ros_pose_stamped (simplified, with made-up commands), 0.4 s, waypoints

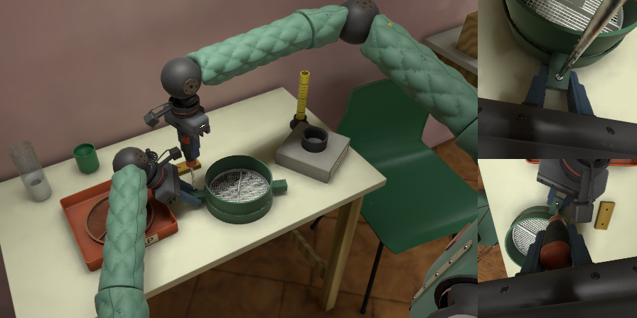R 775 70 199, -1 -1 -100, 99 -14 0, 28. L 775 71 27, -49 -51 -71, -71 70 0, 26. Camera 190 665 940, 43 -59 -68, -81 -59 -1
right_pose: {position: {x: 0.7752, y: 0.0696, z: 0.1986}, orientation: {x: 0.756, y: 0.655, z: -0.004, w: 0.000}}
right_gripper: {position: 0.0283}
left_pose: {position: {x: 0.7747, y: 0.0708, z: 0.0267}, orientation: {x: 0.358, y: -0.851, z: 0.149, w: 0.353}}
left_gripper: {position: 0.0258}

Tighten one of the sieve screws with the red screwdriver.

right_pose: {position: {x: 0.7754, y: 0.0693, z: 0.1994}, orientation: {x: 0.435, y: 0.901, z: -0.005, w: 0.002}}
right_gripper: {position: 0.0000}
left_pose: {position: {x: 0.7746, y: 0.0698, z: 0.0270}, orientation: {x: 0.365, y: -0.848, z: 0.153, w: 0.354}}
left_gripper: {position: 0.0000}
